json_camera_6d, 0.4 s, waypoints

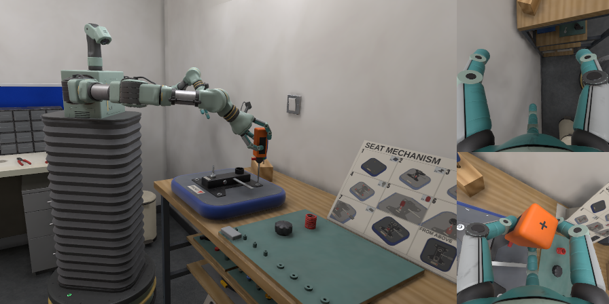R 127 -40 1211, 72 59 38, 36 15 -92, 44, tips 0 -37 146, 23 15 145, -23 12 146. L -93 -230 1821, 45 88 -14, -57 17 -80, 142, tips 0 82 147, 71 -41 147, -71 -41 147. Base. Camera 479, 3 -97 -24
{"right": {"position": [0.127, -0.040, 1.211], "rotation": [0.596, -0.796, 0.107, 0.363, 0.149, -0.920], "gripper": 0.044, "thumb": [0.000, -0.037, 0.146], "index": [0.023, 0.015, 0.145], "middle": [-0.023, 0.012, 0.146]}, "left": {"position": [-0.093, -0.230, 1.821], "rotation": [0.686, -0.441, -0.579, -0.571, 0.166, -0.804], "gripper": 0.142, "thumb": [0.000, 0.082, 0.147], "index": [0.071, -0.041, 0.147], "middle": [-0.071, -0.041, 0.147]}, "base": [0.000, 0.000, 0.000]}

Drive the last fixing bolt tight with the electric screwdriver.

{"right": {"position": [0.130, -0.046, 1.209], "rotation": [0.536, -0.822, 0.193, 0.514, 0.137, -0.847], "gripper": 0.029, "thumb": [0.000, -0.007, 0.134], "index": [0.010, -0.007, 0.135], "middle": [-0.018, -0.005, 0.138]}, "left": {"position": [-0.094, -0.231, 1.820], "rotation": [0.685, -0.442, -0.579, -0.571, 0.167, -0.803], "gripper": 0.142, "thumb": [0.000, 0.082, 0.147], "index": [0.071, -0.041, 0.147], "middle": [-0.071, -0.041, 0.147]}, "base": [0.000, 0.000, 0.000]}
